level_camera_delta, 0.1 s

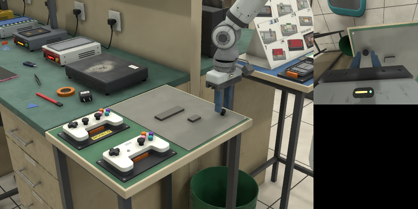R 186 539 1073, 0 100 0, -74 0 -67, 30. Camera 569, -1 44 90, 100 3 0

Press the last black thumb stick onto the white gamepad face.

R500505500
